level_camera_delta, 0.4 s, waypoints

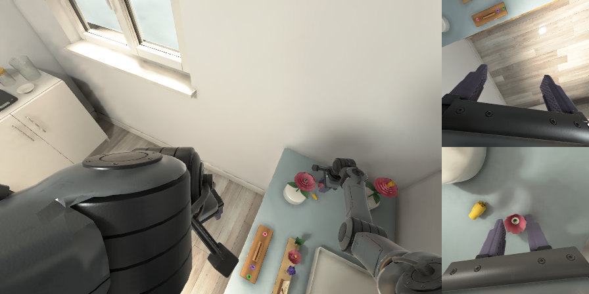R 511 929 385, 0 100 0, 23 0 97, 37. L -56 392 81, 0 100 0, -85 0 -53, 94. Base. Camera 1756, 0 83 56, 100 0 0

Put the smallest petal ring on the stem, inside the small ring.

R486445497500500500499 L500500500 B500500500
